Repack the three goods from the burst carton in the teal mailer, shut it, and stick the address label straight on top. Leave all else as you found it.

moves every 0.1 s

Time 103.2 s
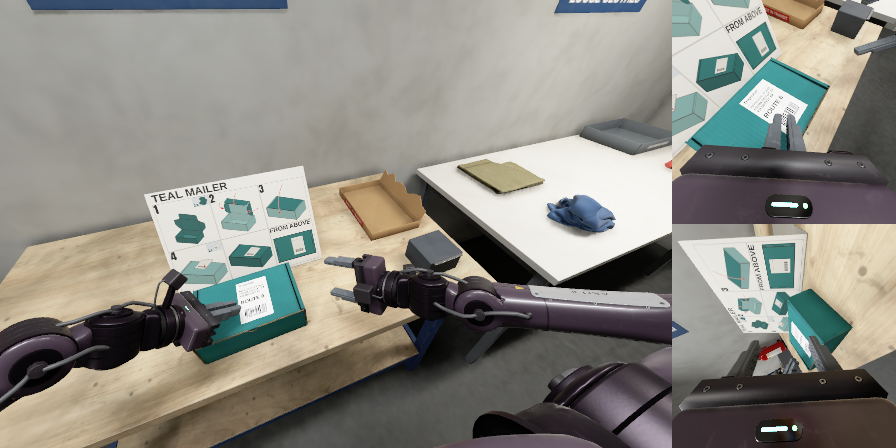C541 R496618338418535546517591461070e619566281 L442627323548564560578500437014e373574216 E479541

L460486485500500500537
L461486486500500500540
L463487486500500500527
L467488488
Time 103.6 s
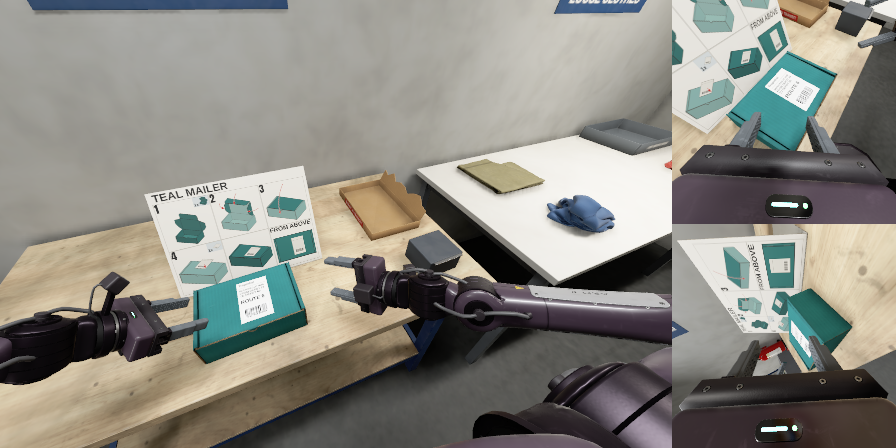C541 R496618338418535546517591461070e619566281 L425621317548564560578500437070e372566204 E479541

L478492492
L490496496
L497499498
hold
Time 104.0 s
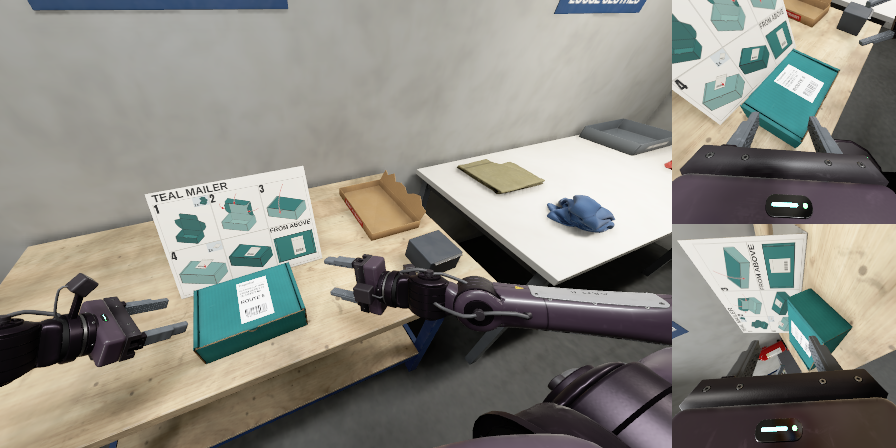C541 R496618338418535546517591461070e619566281 L418619315548564560578500437070e372563200 E479541

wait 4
L500500499
hold
R501499498
hold
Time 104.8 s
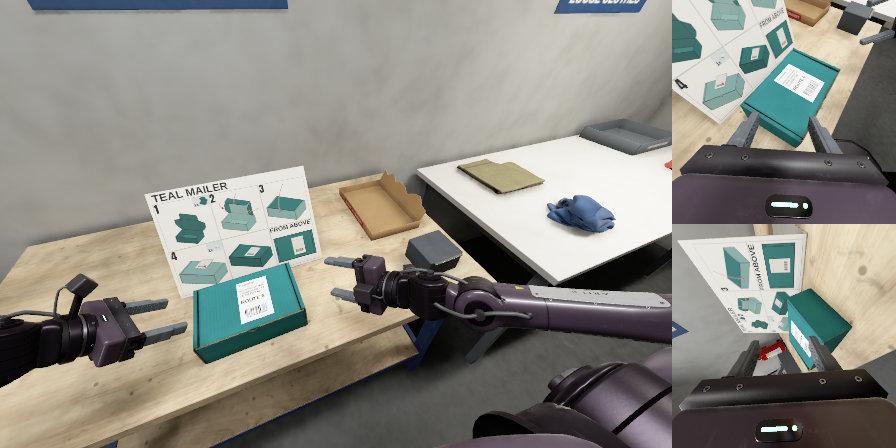C541 R496618338418535546517591461070e619566281 L418619315548564560578500437070e372563200 E479541

hold
hold
hold
hold
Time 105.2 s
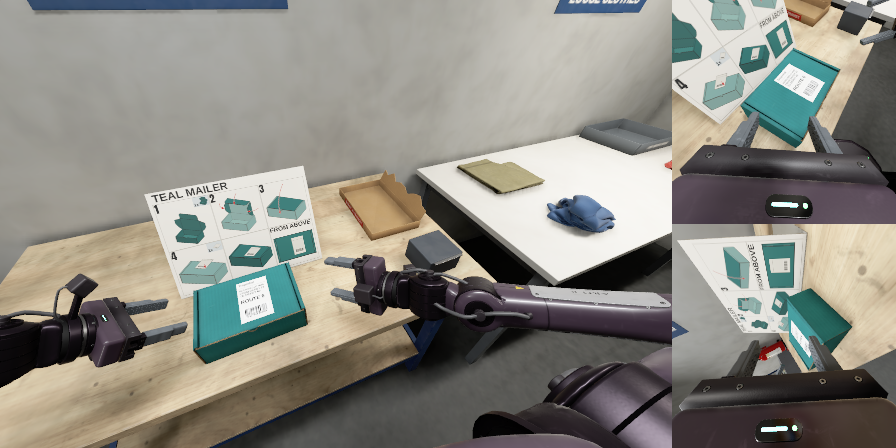C541 R496618338418535546517591461070e619566281 L418619315548564560578500437070e372563200 E479541

hold
hold
hold
